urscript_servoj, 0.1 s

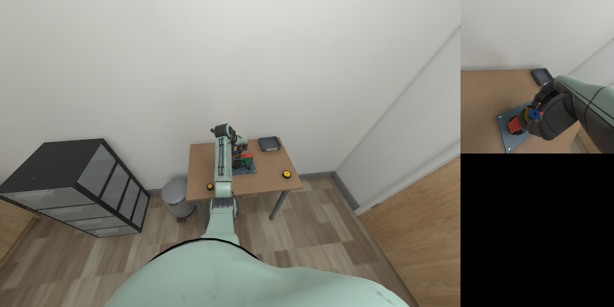R joints 25 35 82 -25 -91 43, 667 -348 171, 0 3 -100, 29 -96 -3, 32, tips 20 31 149, 31 82 150, 8 82 150, -14 49 80. Torso joints 634. Base. Head -26 48. Camera 101 -34 863, 61 -29 -74, -43 -90 0
servoj([0.4295, 0.6086, 1.4233, -0.4418, -1.5910, 0.7454])
rq_move(184)
set_thumb([0.020, 0.031, 0.149])
set_index([0.031, 0.082, 0.150])
set_middle([0.008, 0.082, 0.150])
set_ring([-0.014, 0.049, 0.080])
set_torso([0.634])
set_base([0.000, 0.000, 0.0000])
set_head([-0.4469, 0.8319])

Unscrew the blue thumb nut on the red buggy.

servoj([0.3829, 0.6954, 1.2608, -0.5827, -1.7063, 1.0816])
rq_move(183)
set_base([0.000, 0.000, 0.0001])
